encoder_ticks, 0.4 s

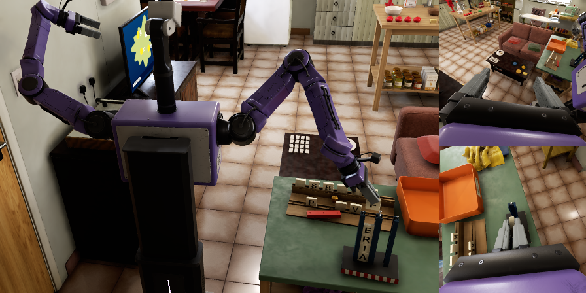R joints 139 34 -112 129 125 -59 106, -90 -670 294, -11 -62 -78, -98 18 0, 10. L joints 148 71 70 70 117 110 -90, 479 378 652, 37 -82 -43, -93 -34 -13, 94. Torso joints 819. Base. Camera -1214 -348 1148, 85 12 -52, 12 -99 -3
3626,2435,770,3512,3467,1372,3250,10,3727,2851,2840,2845,3374,3300,1018,94,819,0,0,2048

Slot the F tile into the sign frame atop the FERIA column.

3637,2482,821,3514,3553,1396,3164,7,3727,2851,2840,2845,3374,3300,1019,94,819,0,0,2048
